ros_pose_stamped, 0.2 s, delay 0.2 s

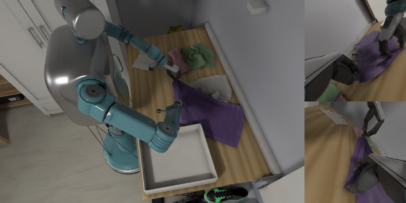R 401 -92 802, -3 5 -100, 53 85 2, 42, tips 15 18 125, 21 75 125, 4 75 125. L 440 90 886, 10 -10 -99, -88 46 -13, 0, tips 16 -46 122, 24 -51 124, 5 -54 125. Base. Camera 256 -713 1915, 1 55 -84, 98 -18 -11
right_pose: {position: {x: 0.4006, y: -0.0917, z: 0.8022}, orientation: {x: -0.277, y: -0.961, z: -0.017, w: 0.023}}
right_gripper: {position: 0.0422}
right_thumb: {thumb_x: 0.0151, thumb_y: 0.0179, thumb_z: 0.1247}
right_index: {index_x: 0.0209, index_y: 0.0753, index_z: 0.1253}
right_middle: {middle_x: 0.0043, middle_y: 0.0750, middle_z: 0.1253}
left_pose: {position: {x: 0.4398, y: 0.0902, z: 0.8856}, orientation: {x: -0.517, y: 0.853, z: -0.069, w: 0.016}}
left_gripper: {position: 0.0000}
left_thumb: {thumb_x: 0.0162, thumb_y: -0.0457, thumb_z: 0.1219}
left_index: {index_x: 0.0244, index_y: -0.0506, index_z: 0.1241}
left_middle: {middle_x: 0.0045, middle_y: -0.0539, middle_z: 0.1247}
base: {forward: 0.0000, left: 0.0000, turn_left: 0.000}

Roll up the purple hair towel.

right_pose: {position: {x: 0.3998, y: -0.0915, z: 0.8088}, orientation: {x: -0.274, y: -0.958, z: -0.088, w: 0.005}}
right_gripper: {position: 0.0423}
right_thumb: {thumb_x: 0.0152, thumb_y: 0.0189, thumb_z: 0.1247}
right_index: {index_x: 0.0208, index_y: 0.0754, index_z: 0.1253}
right_middle: {middle_x: 0.0043, middle_y: 0.0760, middle_z: 0.1259}
left_pose: {position: {x: 0.4399, y: 0.0903, z: 0.8856}, orientation: {x: -0.517, y: 0.853, z: -0.069, w: 0.016}}
left_thumb: {thumb_x: 0.0178, thumb_y: -0.0632, thumb_z: 0.1136}
left_index: {index_x: 0.0202, index_y: -0.0384, index_z: 0.1182}
left_middle: {middle_x: 0.0049, middle_y: -0.0462, middle_z: 0.1211}
